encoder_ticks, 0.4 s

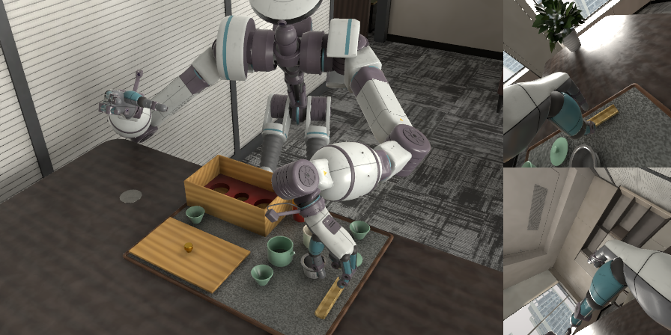R joints 47 49 9 128 45 -19 92, 706 -304 1149, 52 84 14, 75 -53 41, 119, tips 21 -14 152, 30 130 154, 6 130 155. L joints 110 26 -61 74 30 -113 94, 946 230 859, 1 0 -100, -40 -92 -1, 17, tips 22 -32 153, 23 -84 155, 9 -54 93. Torso joints 272. Camera 1836 263 1760, -81 -19 -55, -21 98 -4
2587,2610,2152,3503,2559,1829,3100,119,21,-14,152,30,130,154,6,130,155,3303,2338,1355,2886,2387,765,3122,17,22,-32,153,23,-84,155,9,-54,93,272

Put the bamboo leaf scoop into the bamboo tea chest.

2586,2610,2152,3503,2559,1831,3100,119,21,-14,152,30,130,154,6,130,155,3288,2327,1346,2849,2390,774,3159,18,22,-31,153,23,-84,155,9,-55,93,272
